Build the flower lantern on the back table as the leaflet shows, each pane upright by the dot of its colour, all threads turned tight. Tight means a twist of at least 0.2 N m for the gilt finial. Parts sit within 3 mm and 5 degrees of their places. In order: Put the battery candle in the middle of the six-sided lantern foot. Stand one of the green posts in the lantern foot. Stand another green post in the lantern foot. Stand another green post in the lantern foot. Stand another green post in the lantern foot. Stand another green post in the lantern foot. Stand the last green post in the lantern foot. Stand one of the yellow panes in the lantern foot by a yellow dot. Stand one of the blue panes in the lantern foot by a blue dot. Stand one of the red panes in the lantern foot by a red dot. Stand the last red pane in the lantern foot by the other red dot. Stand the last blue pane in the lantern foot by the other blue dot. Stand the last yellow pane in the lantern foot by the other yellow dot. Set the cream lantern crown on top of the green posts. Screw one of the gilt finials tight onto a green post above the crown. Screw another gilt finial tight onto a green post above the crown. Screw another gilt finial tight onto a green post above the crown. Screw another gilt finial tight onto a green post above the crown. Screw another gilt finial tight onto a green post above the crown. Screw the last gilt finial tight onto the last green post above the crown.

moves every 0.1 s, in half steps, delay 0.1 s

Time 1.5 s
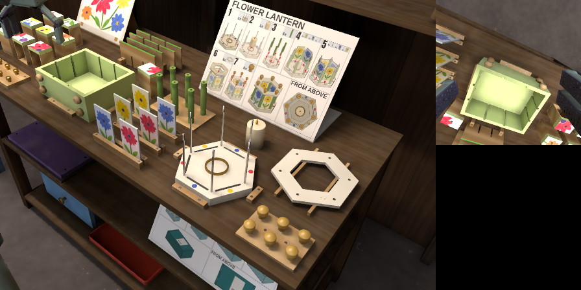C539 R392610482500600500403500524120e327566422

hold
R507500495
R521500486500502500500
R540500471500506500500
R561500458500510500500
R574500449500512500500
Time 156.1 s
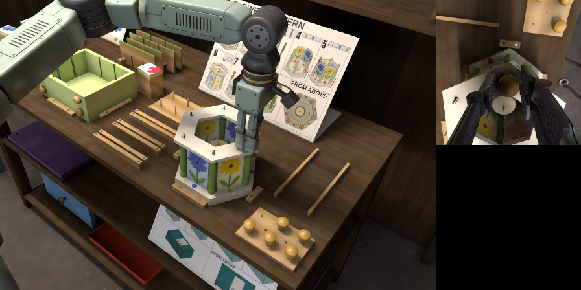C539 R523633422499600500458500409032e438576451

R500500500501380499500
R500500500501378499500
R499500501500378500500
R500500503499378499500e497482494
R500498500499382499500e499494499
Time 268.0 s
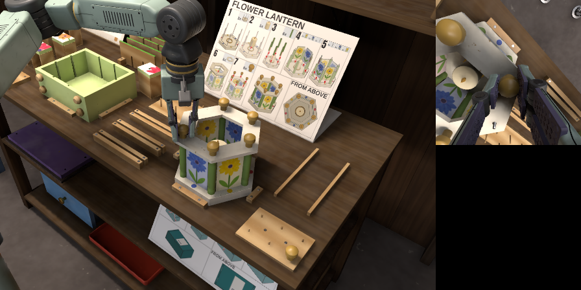C539 R487633427500600499400500498023e405585463

R499504499500620500500e494494500
R497504500500620500500
R497504500500620500500
R499504501500618500500e497496500
R500504500500618500500e496486499
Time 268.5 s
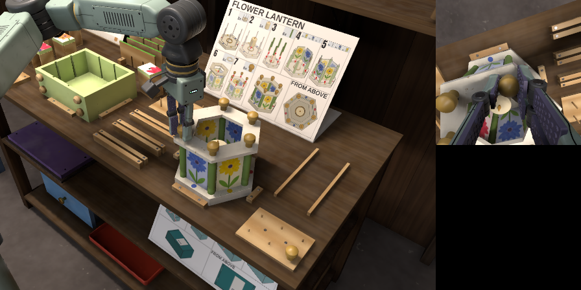C539 R486633427500600500452500588023e405587464

R500504500500610500500
R500504500500570500500
hold
R500504500500506500500
hold
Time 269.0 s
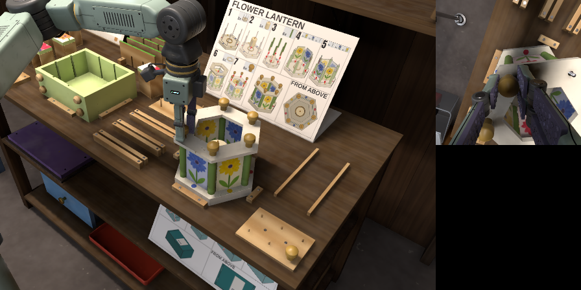C539 R486633427499600500524500597023e405586464

hold
R500500500
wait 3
R500500500500500500510
R500500500500500500509
hold
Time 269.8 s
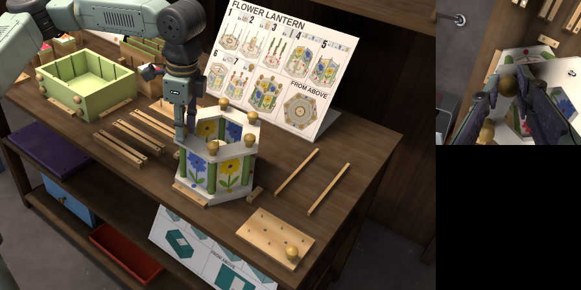C539 R486633427499600500525500597023e405586464

hold
R500500500500496500500
R500500500500460500500
R500502500500412500500
R500502500500386500500
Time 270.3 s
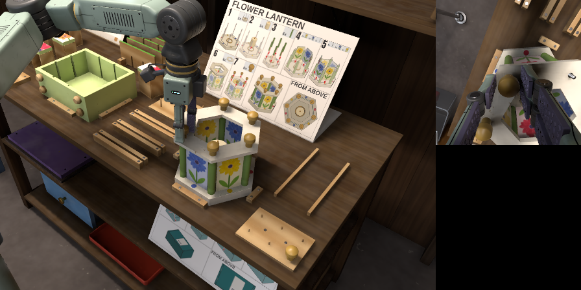C539 R486633427499600500514500599032e405586463

R500502500500380500500
R500500500500380500500
R500500500499380499500
R500500500499380499500
R500500500500380500500
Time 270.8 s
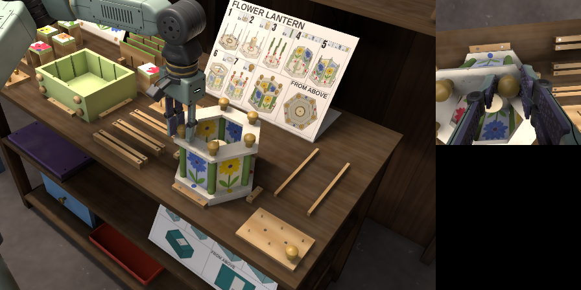C539 R486633427500600500419500559032e403578462

R501498499500378500500
R500498500500378500500
R500500500500380500500e497490497
R501500501499380499500e497500500
R501500501499382499500e499510504
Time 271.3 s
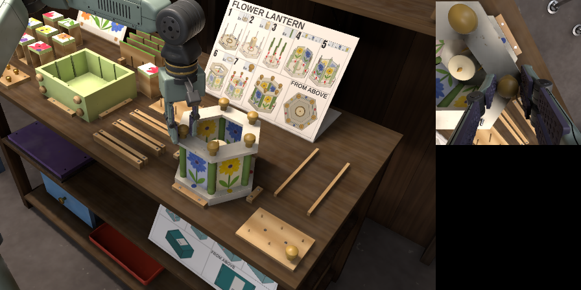C539 R486633427500600500412500453032e402570460

R500500500499380501500
R500500500499380501500e501504501
R500500500500380500500e500504500
R499500501500380500500e499504501
R499500501500380500500e500500500
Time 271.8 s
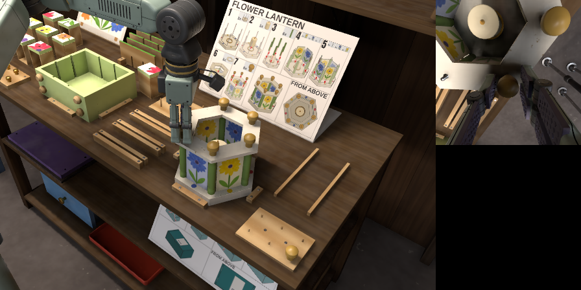C539 R487633427501600500503500400032e402570460

R500500500500378500500e501494499
R500500500500376500500e503502500
R500498500500380500500
R500500500500386500468e501506501
R500500500500418500500
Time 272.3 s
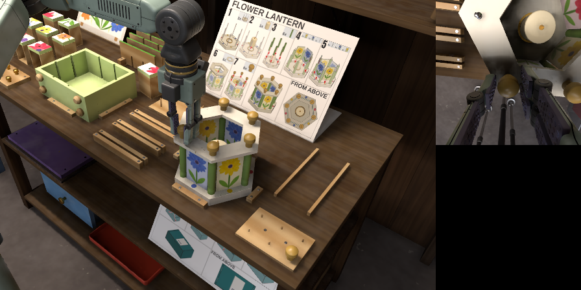C539 R487633427501600500591500458032e402569460

R500500500499466501500e502512504
hold
hold
hold
R500500500500504500500
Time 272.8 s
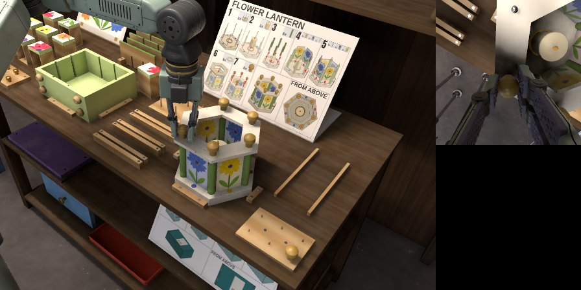C539 R486633427500600500600500494023e402571460

R500500500500540500500
R500500500500588500500
R500500500501614499500
R501500499501620499500
R501500499500620500500
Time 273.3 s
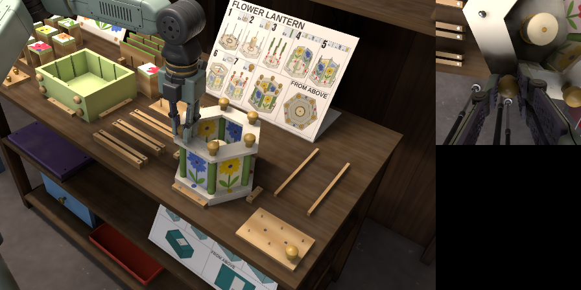C539 R487633427500600500583500444023e403576462

R501500499500622500500e509540508
R500500500500622500500
R499500499500620500500
R499500499500622500500
R499500499500622500500e501506501
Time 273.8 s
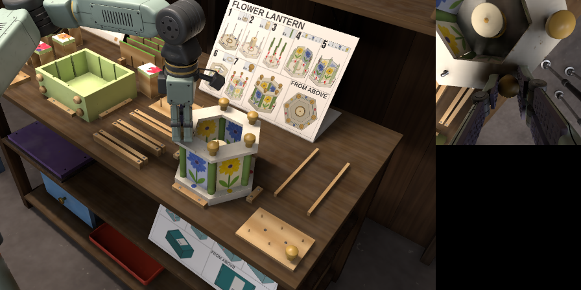C539 R487633427501600500487500401023e404585463

R499500499500620500500e497496500
R499500499500622500500
R499500499500620500500e500500500
R499500499500622500500e499490499
R499500499500620500500
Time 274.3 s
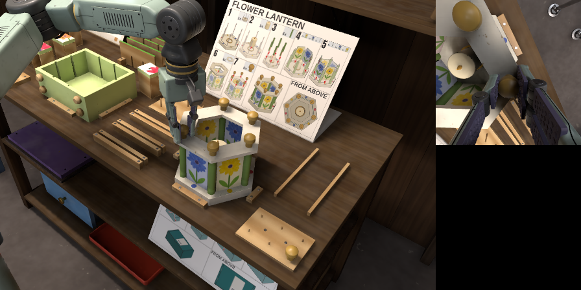C539 R487633427500600499405500469023e405586464

R499500499500622500500e499504501
R499500499500622500500e497492500
R499500499500622500500
R500500500500622500500e501508501
R500500500499620499500e496492499
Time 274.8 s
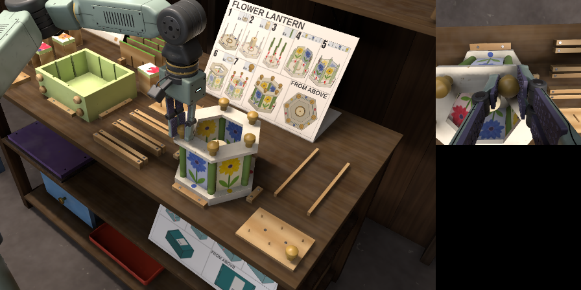C539 R486633427499600500430500571023e405586464

R500500500499622499500
R500500500500618500500
R500500500500582500500
R500500500500532500500
hold
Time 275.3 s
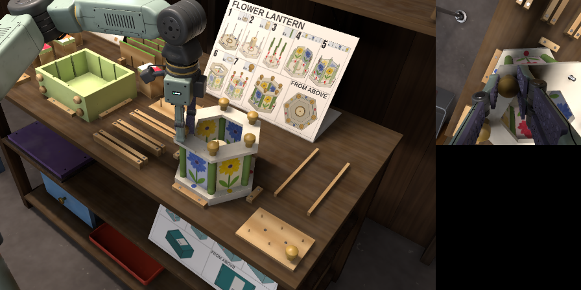C539 R486633427499600500518500598023e406588464

hold
R500500500500500500510
R500500500500500500509
hold
hold
